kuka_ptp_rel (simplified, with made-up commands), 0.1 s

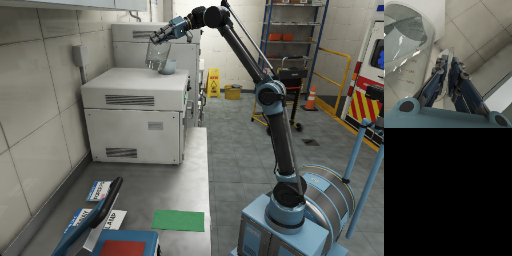R joints 79 20 44 64 61 -22, 588 -650 621, 86 -33 -40, 51 42 75, 9. Camera 1305 378 724, -62 -66 -42, -73 68 2

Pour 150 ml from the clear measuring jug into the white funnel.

GRIP(0.0)
